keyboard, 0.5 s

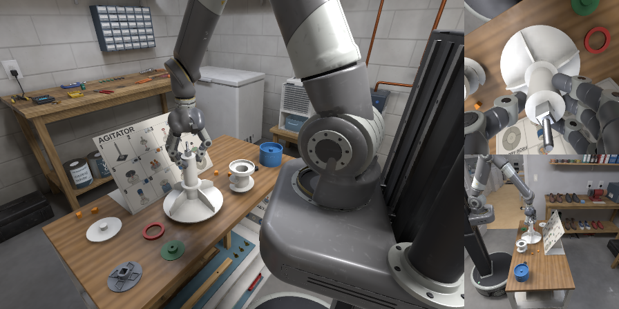R -148 397 688, -3 100 -2, -94 -4 -35, 42, tips 0 -30 176, 30 21 176, 0 35 179, -30 21 176. Base. Camera 605, -1 49 87, 100 1 0

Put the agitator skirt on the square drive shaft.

> f1 z110 thumb 0 -72 3 index 0 101 -17 middle 0 70 6 ring 0 100 -18
